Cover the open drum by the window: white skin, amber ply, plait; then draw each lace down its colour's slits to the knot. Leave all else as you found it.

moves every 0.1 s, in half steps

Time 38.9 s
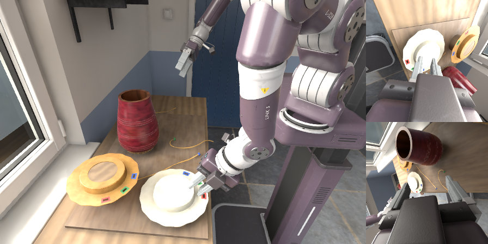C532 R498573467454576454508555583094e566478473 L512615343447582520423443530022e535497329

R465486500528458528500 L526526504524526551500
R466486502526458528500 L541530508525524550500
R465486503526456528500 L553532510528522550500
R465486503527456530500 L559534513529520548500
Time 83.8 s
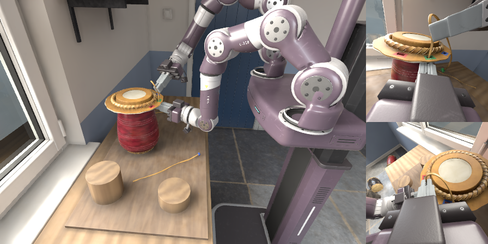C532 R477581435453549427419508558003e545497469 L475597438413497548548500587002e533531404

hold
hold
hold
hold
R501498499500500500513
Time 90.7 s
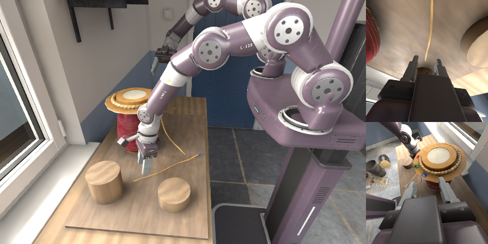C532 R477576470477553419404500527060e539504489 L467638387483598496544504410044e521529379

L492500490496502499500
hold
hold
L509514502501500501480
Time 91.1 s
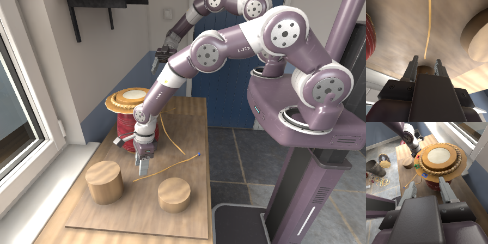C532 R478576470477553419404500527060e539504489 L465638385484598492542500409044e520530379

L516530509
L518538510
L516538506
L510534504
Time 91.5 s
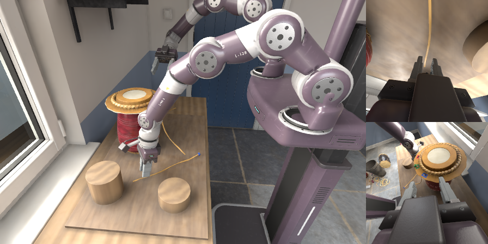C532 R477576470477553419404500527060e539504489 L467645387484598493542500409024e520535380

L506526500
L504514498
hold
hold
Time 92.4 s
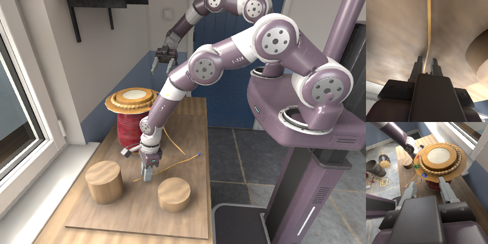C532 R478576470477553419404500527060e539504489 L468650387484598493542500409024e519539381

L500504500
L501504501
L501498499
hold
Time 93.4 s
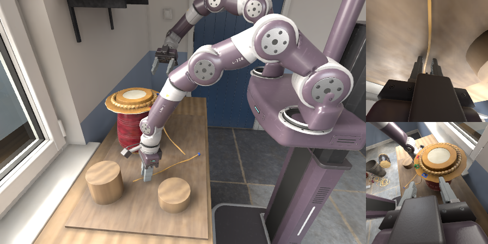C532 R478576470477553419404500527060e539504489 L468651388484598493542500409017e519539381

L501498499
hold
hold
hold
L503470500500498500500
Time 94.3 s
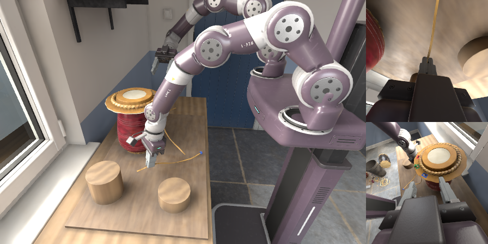C532 R478576470477553419404500527060e539504489 L474638394484599496555506417003e524526383

L576458577522448496500
L579464579522446496500
L579466579522444496500
L579464579522444496500
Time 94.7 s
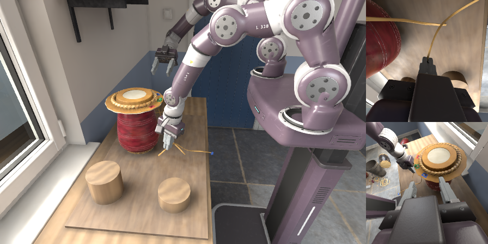C532 R478576470477553419404500527060e539504489 L490629411485599507583516446003e534515389

L576464580524444497500
L566462576525446499500
L555460571527448503500
L537456563529448507500
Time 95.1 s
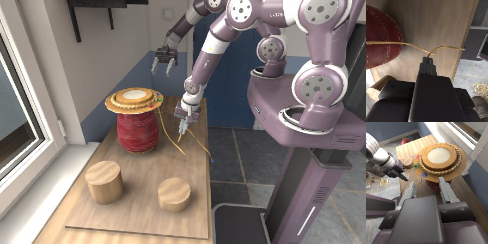C532 R478576470477553419404500527060e539504489 L504621427480596518596523487003e545507395

L520454558533450511500
L503450551533452517500
L487448542531454522500
Re500502500 L470446530530458527500e516478518
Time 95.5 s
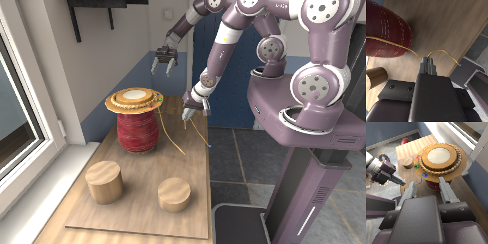C532 R478576470477553419404500527060e539504489 L505611438460587529590532528003e551500399

L460444520531460528500
L460444515535460526500
L463442515539462522500
L471442514543466515500
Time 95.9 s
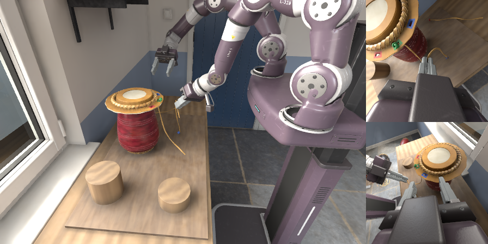C532 R478576470477553419404500527060e539504489 L496599442436569534570535562003e554498399

L481444512547468510500
L489446512551474503500
L496448510555480499500
L502450507556486494500
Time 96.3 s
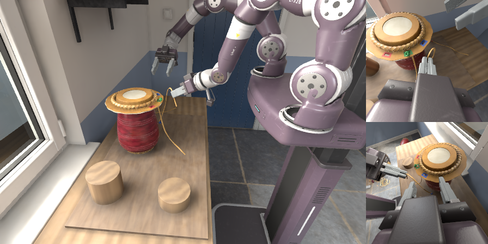C532 R478576470477553419404500527060e539504489 L493587445426552543554508584003e558497395

L507452507558488493500
L507452507558488490500
L507452507558490490500
L506452505556490491500
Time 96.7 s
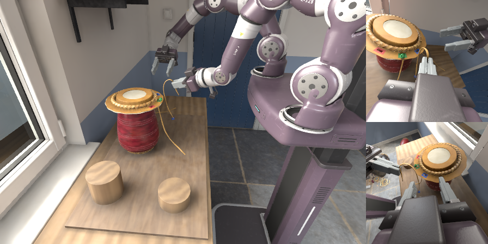C532 R478576470477553419404500527060e539504489 L494577447425536556546468583003e561496390

L502452504551490495500
L481466507524492506500
L459480506492496517500
L451492507473498521500
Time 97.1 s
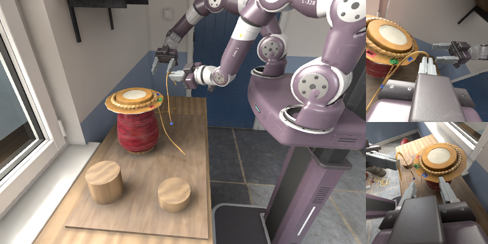C532 R478576470477553419404500527060e539504489 L490570449421523557544455578003e560497390

L452500505463500523500
L456502504460500523500
L458502502461500522500
L463502502467500519500
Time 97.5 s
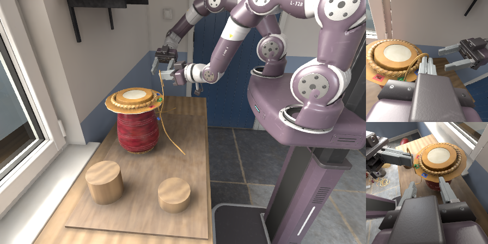C532 R478576470477553419404500527060e539504489 L480570451417524551549486586003e555499394

L472500501474500514500
L484500499485500508500
L497498497
hold
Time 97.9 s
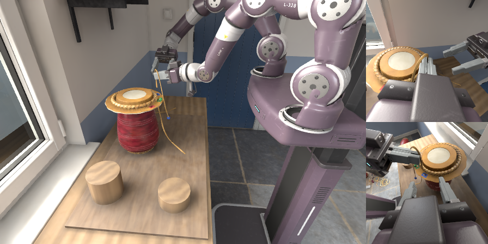C532 R477576470477553419404500527060e539504489 L475570451416525548549500587003e553500395

hold
hold
hold
hold
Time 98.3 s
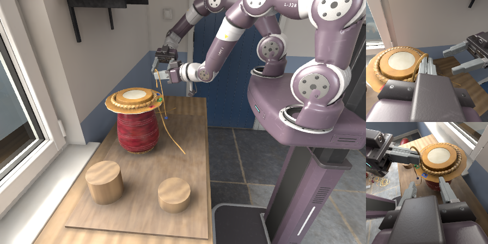C532 R478576470477553419404500527060e539504489 L475570451416525548549500587003e553500395

hold
hold
hold
hold
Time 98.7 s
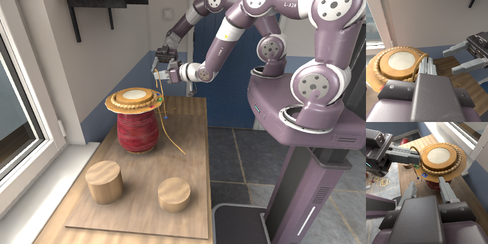C532 R478576470477553419404500527060e539504489 L475570451416525548549500587003e553500395

hold
R508508488489506503480 L501512499
R514520478476512508500 L500526500
R521530471467518513500 L500530500
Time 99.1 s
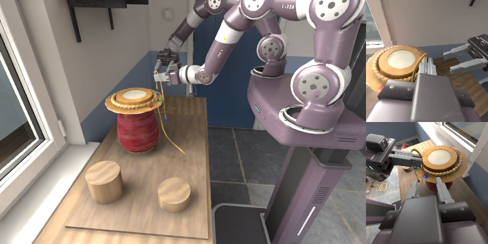C532 R478577468473548416405500530047e540506490 L475573451416525548549500587003e552502396

R525540466460524515500 L503528500
R521558462456526516500 L504522498
R511570464457526518488 L503520497
R493568469464524519500 L501522499
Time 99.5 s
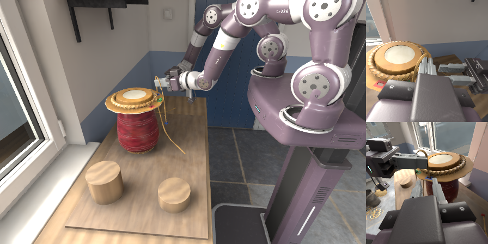C532 R482590460453513413412501548028e538523493 L475579452416524548549500587003e550507398

R477556471474522517500 L501522499
R473532467486514512500 L503520497
R474508463495506506500 L506518497
R477496463 L506510497
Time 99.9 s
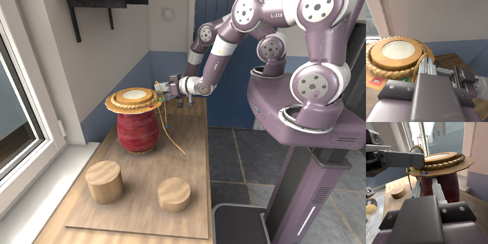C532 R477598453444497417417500556028e533537489 L475584452416524548549500587003e549510400

R481494467
R489496479
hold
hold
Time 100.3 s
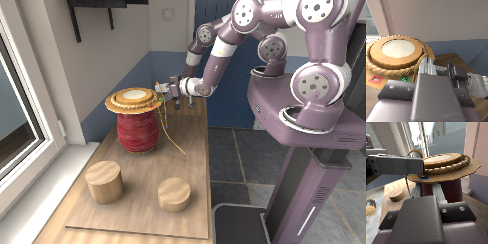C532 R474598449444497418417500557028e531537486 L475584452416524548549500587003e549511400

hold
hold
hold
R514498515 L501482496
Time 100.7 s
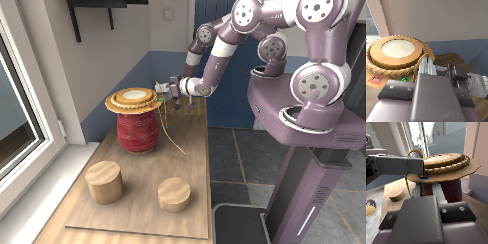C532 R474598449444497418418500557028e531536486 L475584452416524548549500587003e549511400

R526498531 L501466499
R529494540501498499500 L503456500
R527488538506496497532 L503452500
R516474528518490492500 L500456497
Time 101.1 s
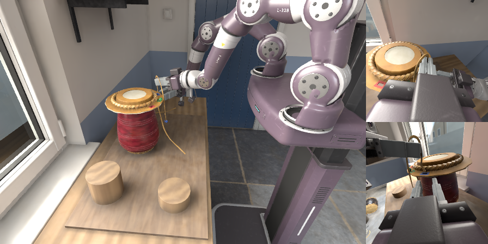C532 R478598456444498417417500556028e535534492 L476577452416525548549500587003e551504398

R504458517529480486500 L500464497
R503450521534472483500 L501480496
R507448528539470481500
R503444535541472481500e508452494 L501496499e491492510
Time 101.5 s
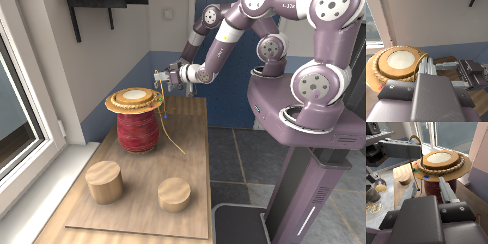C532 R480589462458522412410499543060e538517493 L475572451416525548549499587003e553501396

R495442536541476481500
R487450523536484487500
R484460512526490492500
R489476503514496496500
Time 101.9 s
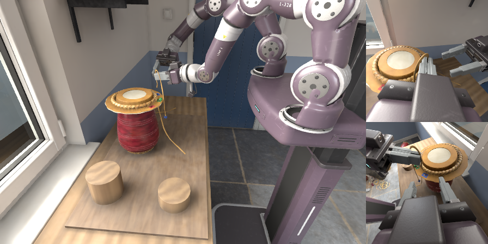C532 R478577469476551418404500528060e540507489 L475571452416525548549500587003e552500397

hold
hold
R501498499
hold
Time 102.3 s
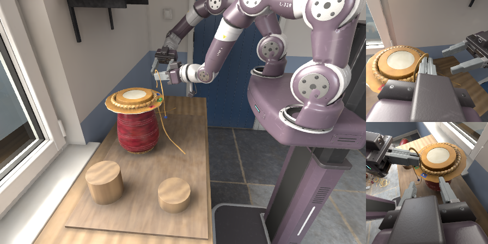C532 R477577469476553419404500528060e540506489 L475572452416525548549500587003e552500397

hold
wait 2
L501502501491500498500
L500508503484500494500
L500510503483500492500
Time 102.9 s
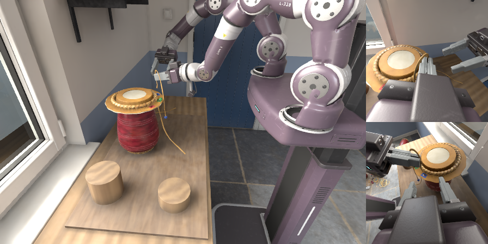C532 R477577469476553419404500528060e540506489 L475572452416528547549503587003e552499398

L500508506483500492500
L500510503483500492500
L501514501485500492500
L501518501
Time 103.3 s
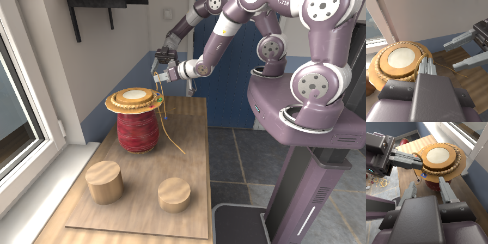C532 R477577469476553419404500528060e540506489 L475576453418539542550512586003e551498399

L501520499
L503512497
hold
L503498497
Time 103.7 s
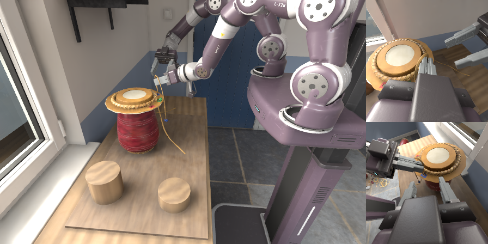C532 R477577469476553419404500528060e540506489 L475579454418540542550512586003e550500400

hold
hold
hold
hold
L503498497500504500500
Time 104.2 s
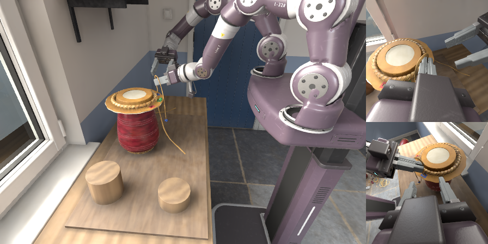C532 R477577469476553419404500528060e540506489 L475579454418540542550512586003e550500400

L503498497500508500500
L503498497500508500500
L504498498500508500500
L504498498500510500500
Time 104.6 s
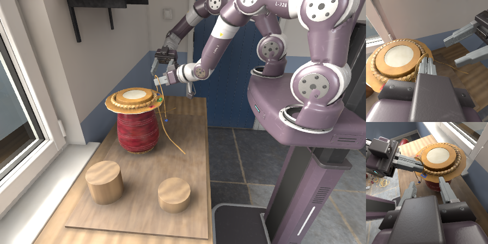C532 R477577469476553419404500528060e540506489 L475579454421540546554512583003e550499399

L501498499500510500500
L501498499500510500500
L504498498500510500500
L504498498500510500500
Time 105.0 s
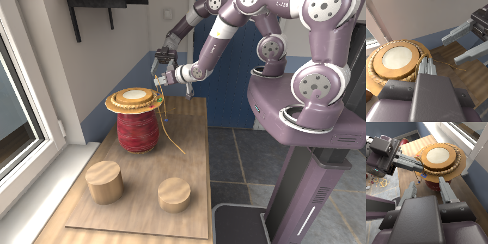C532 R477577469476553419404500528060e540506489 L475579454425540552561512579003e549499397

L503498497500508500500
L503496497500508500500
L504498498500510500500
L504498498501510501500
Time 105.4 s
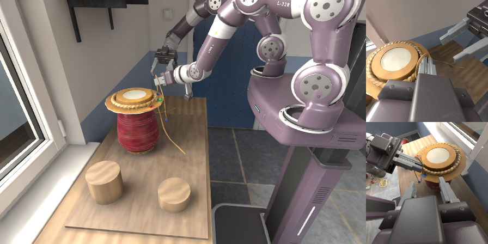C532 R477577469476553419404500528060e540506489 L475578454428540556565513575003e548499395

L503498497503510500500
L503496497500510500500
L504498498500508500500
L503498500500508500500
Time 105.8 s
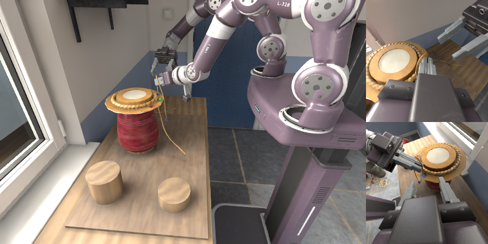C532 R477577469476553419404500528060e540506489 L476578454432540562571512569003e547499393

L501498499500508500500
L503498497500506500500
hold
hold
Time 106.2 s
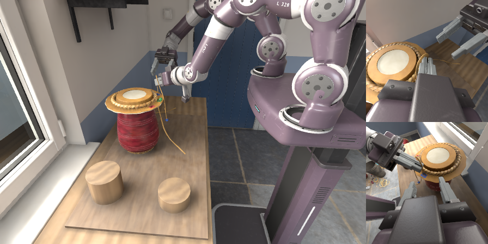C532 R477577469476553419404500528060e540506489 L476579454435540564574512566003e546499392

hold
hold
R503512500490506502480 L500496497
R506528503478514504500 L497496497
R508548500465518509500
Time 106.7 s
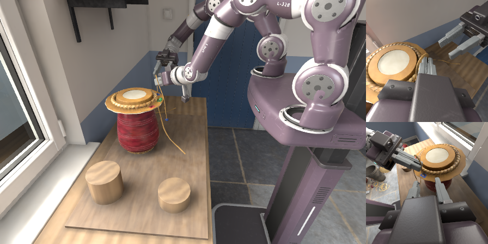C532 R477580470471546416406501533040e540510491 L475578454435540564574512566003e546499392

R514560488457520515500 L500500500
R517568467456520522500 L501508501
R516566450457520526488 L503514500
R506550443466522523500 L503518500
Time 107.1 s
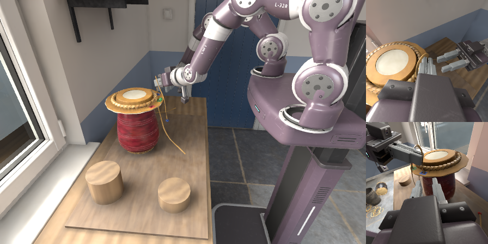C532 R480592465457516411410501543029e537529495 L475580454435540564574513566003e545501393

R493530445475524515500 L501518501
R486514453486518506500 L501516501
R482502457494510503500 L501516501
R480496460
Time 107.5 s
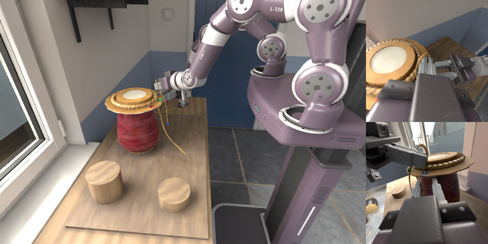C532 R477598453444497417417500556028e534537489 L475584455435540564574512566003e543504395

R481494467 L503502500
R489494479
hold
hold
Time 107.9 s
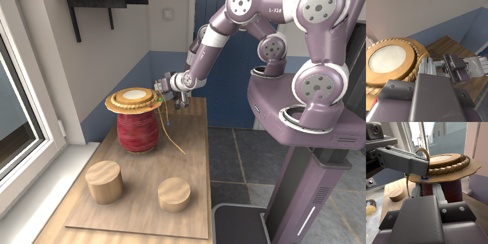C532 R474598449444497417417500556028e533537486 L475585455435540564574512567003e543504395

hold
hold
hold
L500482497
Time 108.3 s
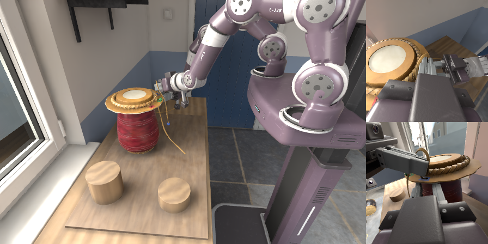C532 R474598449444497417417500556028e533537486 L475585455435540564574512566003e543504395

L501468499
L503462497
L503462497
L501464499
